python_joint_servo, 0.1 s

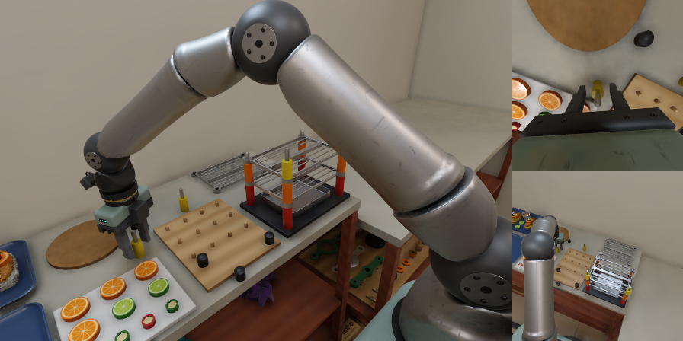R joints -21 43 11 83 -9 55 4, 569 279 30, 0 0 -100, 50 -87 0, 44. Torso joints 485. Base. Camera 0 391 471, 69 -55 -47, -65 -76 -5
arm.servo_j([-0.362, 0.745, 0.189, 1.452, -0.156, 0.960, 0.068])
arm.gripper.move(0.044)
torso.move(0.485)
base.move(0.000, 0.000, 0.000)

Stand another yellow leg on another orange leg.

arm.gripper.move(0.004)
